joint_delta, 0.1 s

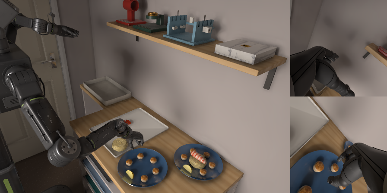R joints 1 52 -20 99 17 -50 38, 487 -400 109, 6 -17 -98, 99 -12 8, 28, tips 13 11 105, 13 67 105, 6 37 62, -9 34 55, -18 33 50. L joints 141 63 -109 143 -125 81 -11, 468 180 605, 76 -54 -36, -54 -84 11, 81, tips 13 10 103, 18 -89 104, 3 -89 105, -11 -90 102, -24 -88 86. Torso joints 875. Base. Camera -47 -1069 903, 57 66 -49, 76 -64 3

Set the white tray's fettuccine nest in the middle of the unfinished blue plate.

R480406512582423392613500t500499500i500500500m500500500r500500500l501501500 L500501500500500500500500 B500500500
